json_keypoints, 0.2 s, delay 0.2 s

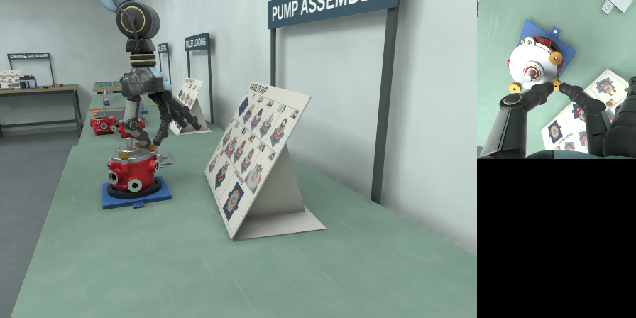R 605 -179 141, 1 0 -100, 93 36 1, 8, tips 0 -17 175, 30 126 155, 0 15 178, -30 126 155. Base. Camera 437 -1064 338, 40 87 -28, 90 -42 -2
{"arm": {"points": [603.4, -178.3, 260.7, 591.5, -183.9, 140.6, 617.9, -173.7, 140.9], "thumb": [0.0, -17.0, 175.2], "index": [30.3, 126.1, 155.2], "middle": [0.0, 14.5, 177.8], "ring": [-30.3, 126.3, 155.0]}, "base": [0.0, 0.0, 0.000]}

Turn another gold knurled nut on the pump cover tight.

{"arm": {"points": [603.5, -178.8, 257.6, 592.3, -173.2, 137.5, 616.7, -185.2, 137.7], "thumb": [0.0, -15.6, 177.5], "index": [30.3, 125.6, 156.1], "middle": [0.0, 14.6, 178.3], "ring": [-30.3, 126.4, 154.9]}, "base": [-0.2, -0.1, 0.000]}
